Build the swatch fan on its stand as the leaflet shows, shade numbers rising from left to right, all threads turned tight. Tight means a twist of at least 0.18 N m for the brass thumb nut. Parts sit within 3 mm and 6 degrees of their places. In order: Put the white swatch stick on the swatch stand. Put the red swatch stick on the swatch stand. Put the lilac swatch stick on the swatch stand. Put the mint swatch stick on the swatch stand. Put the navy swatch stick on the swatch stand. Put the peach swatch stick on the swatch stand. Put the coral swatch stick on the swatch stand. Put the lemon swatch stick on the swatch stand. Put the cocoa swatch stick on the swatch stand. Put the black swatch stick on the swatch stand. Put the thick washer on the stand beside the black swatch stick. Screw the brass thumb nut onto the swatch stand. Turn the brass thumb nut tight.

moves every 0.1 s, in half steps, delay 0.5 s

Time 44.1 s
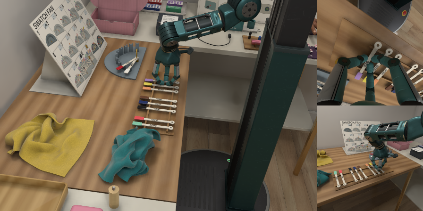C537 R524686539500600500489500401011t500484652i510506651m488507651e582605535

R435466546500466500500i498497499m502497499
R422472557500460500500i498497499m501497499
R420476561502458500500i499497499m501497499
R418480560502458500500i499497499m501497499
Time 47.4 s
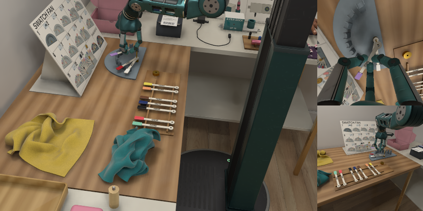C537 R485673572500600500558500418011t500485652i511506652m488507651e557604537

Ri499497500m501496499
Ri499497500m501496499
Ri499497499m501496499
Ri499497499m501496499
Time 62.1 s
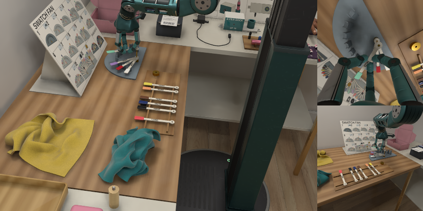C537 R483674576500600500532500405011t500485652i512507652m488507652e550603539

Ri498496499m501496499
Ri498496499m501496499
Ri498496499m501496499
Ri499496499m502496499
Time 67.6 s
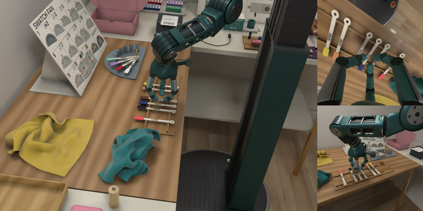C537 R519679502500600501489501401021t500481652i516509652m484509652e565605527

hold
hold
R500514500
R498528500
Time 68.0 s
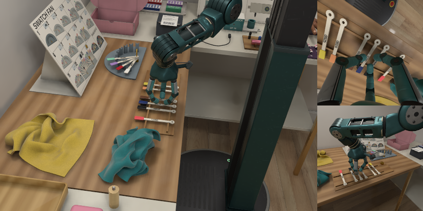C537 R519680502500600500488500401021t500481652i516509652m484509652e564605527

R498528500
R500522500
R500512498
hold
R500500500
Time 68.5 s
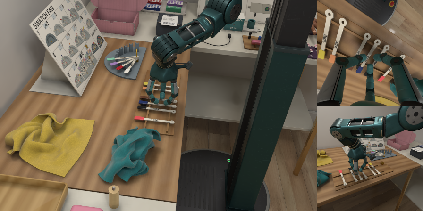C537 R519682501500600500488500401021t500481652i516509652m484509652e563605526

hold
Rt500502500i498499500m502499500
Rt500505500i496498500m504498500
hold
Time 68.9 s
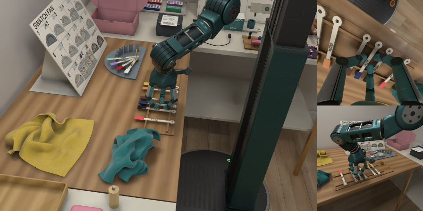C537 R519686501500600500488500401021t500481652i516509652m484509652e563605525

Rt500501500i499499500m501499500
Rt500503498i496497497m504497497
Ri495497497m505497497
Rt500505498
Ri496498499m504498499
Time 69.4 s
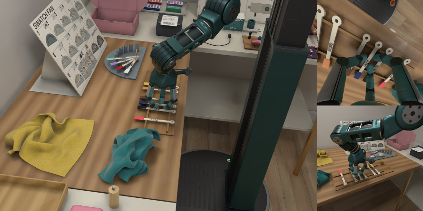C537 R519686501500600500488500401017t500483652i515509652m485509652e563605525

hold
hold
hold
R500484500
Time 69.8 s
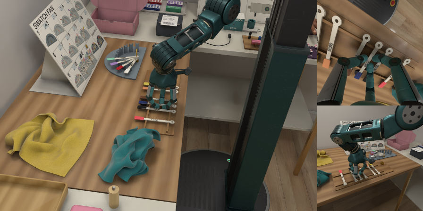C537 R519686501500600500488500401012t500484652i512507651m488507651e563605525

R498468504
R490458521500496500500
R480456544500494500500
R467460573500492500500
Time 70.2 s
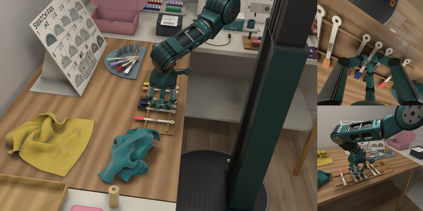C537 R519686501500600500488500401011t500484652i511506651m489506651e563605525

R455468594500492500500
R450476604500494500500
R450480606502496500500
R450484606504496500500
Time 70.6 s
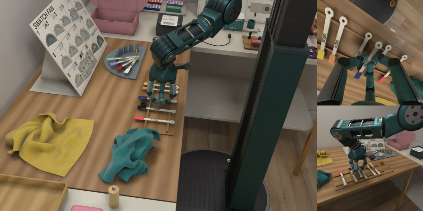C537 R517679504500600499490499400011t500484652i511506651m489506651e566605528

R450486606504496500500
R450486606502496500500
R447486607502496500500
R447490607
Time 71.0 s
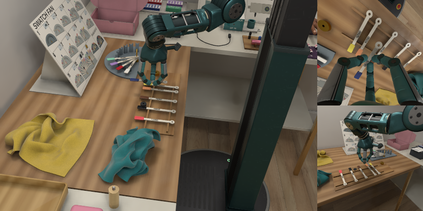C537 R508673525501600498495498400011t500484652i511506651m489506651e567605531

R448494605502498500500
R450498602502496500500
R453504594
R460512579504498502500
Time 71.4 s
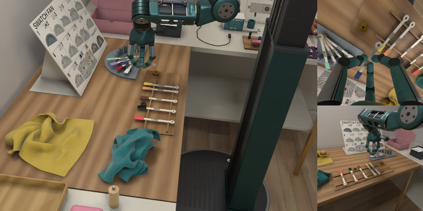C537 R497669548501600499498499400011t500484652i511506651m489506651e560605532

R470518561502498504500
R478516540502498504500
R486512523
R495506510
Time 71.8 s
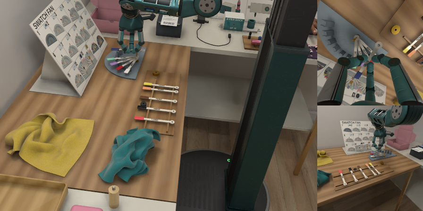C537 R487668568502600499500499400011t500484652i511506651m489506651e550603537

hold
R500500500
hold
hold
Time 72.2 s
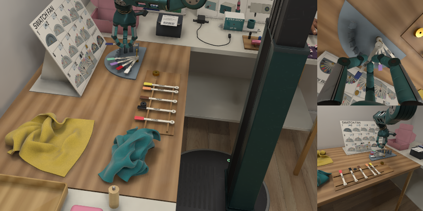C537 R480672582500600499501499400011t500484652i511506651m489506651e541599543

hold
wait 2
R505502486
R512502475500498500500
R512504479
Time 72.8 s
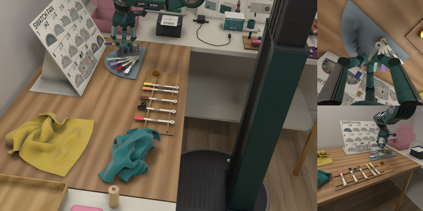C537 R480672583500600500501500400011t500484652i511506651m489506651e541599543

R507504487
R503504494
R500506498
R500506500
R500506500
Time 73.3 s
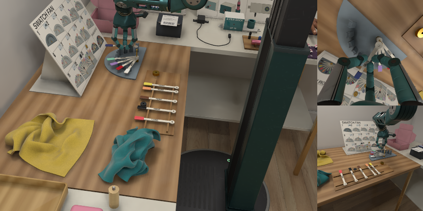C537 R481672580500600500502500400011t500484652i511506651m489506651e543600542

R500508500
R500508500
hold
hold
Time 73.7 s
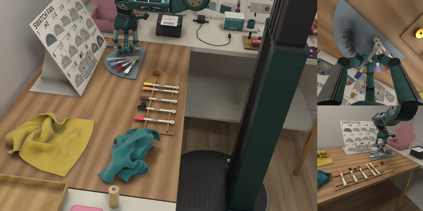C537 R482674579500600500502500400011t500484652i511506651m489506651e544601541

hold
hold
R500500500
hold
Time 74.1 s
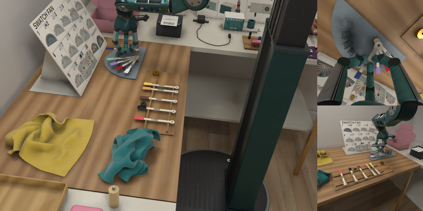C537 R482675579500600500502500400011t500484652i511506651m489506651e543600541

hold
R500508500
R500518500
R500522500
R500520500500498500500
R500514500
R500506500
R500502500
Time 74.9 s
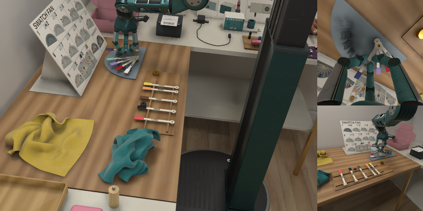C537 R482677579500600500502500400011t500484652i511506651m489506651e543600541

hold
hold
Rt500503499i498499499m502499499
Rt500501500i499500500m501500500
